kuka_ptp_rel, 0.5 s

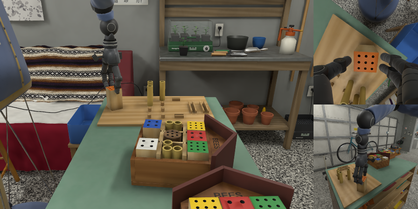R joints 115 3 -111 118 -62 14 84, 532 154 950, 0 0 -100, -50 86 0, 70, tips 0 -47 176, 15 45 178, -15 46 178. Torso joints 663. Base. Camera 719 -958 1319, 1 92 -38, 100 -1 0

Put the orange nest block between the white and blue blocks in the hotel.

GRIP(42.0)
SET_thumb({thumb_x 0.0, thumb_y 16.2, thumb_z -1.8})
SET_index({index_x 0.0, index_y -12.0, index_z -0.9})
SET_middle({middle_x 0.0, middle_y -13.4, middle_z -0.9})
